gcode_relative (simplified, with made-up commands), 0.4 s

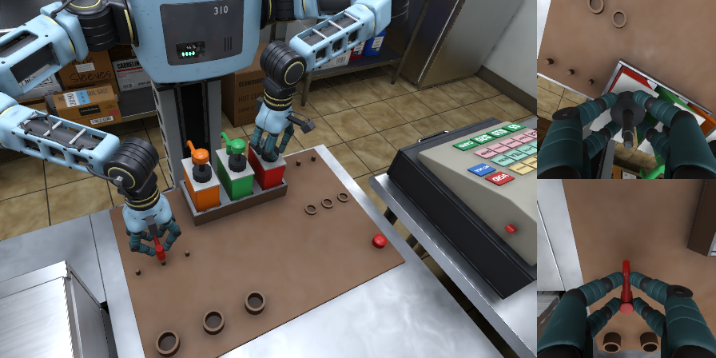R 461 -250 73, 7 0 -100, 0 100 0, 3, tips 19 -10 129, 19 9 129, -19 14 131, -19 -14 131. L 380 55 159, -1 0 -100, 47 -88 0, 16, tips 22 15 129, 19 -18 131, -19 -14 129, -19 20 130. Base. Camera 862 -257 703, -55 36 -75, 46 88 9

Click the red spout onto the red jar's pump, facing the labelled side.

T1 G91 G1 X0.0 Y1.1 Z42.5 A0.0 B0.3 C0.0 S0.0
T1 M100 (ring) 0.0 -1.0 1.0
T2 G91 G1 X0.1 Y-0.3 Z1.4 A0.0 B0.0 C0.0 S21.7
T2 M100 (thumb) 4.3 9.3 1.9
T2 M100 (index) -3.0 -23.3 8.3
T2 M100 (middle) -3.0 -11.6 3.1
T2 M100 (ring) -3.0 20.3 6.6
